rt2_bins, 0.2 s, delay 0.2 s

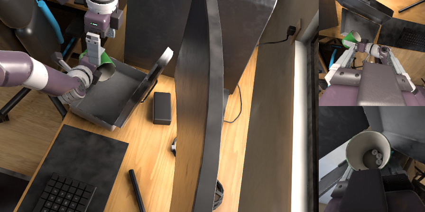R 329 398 875, -7 91 -41, -28 -41 -87, 78. L 405 272 1081, 0 0 -100, 0 -100 0, 94. Camera 634 -323 1695, -6 60 -80, 96 26 13

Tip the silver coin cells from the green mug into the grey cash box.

0 133 131 127 134 150 115 72 128 128 128 128 128 128 0
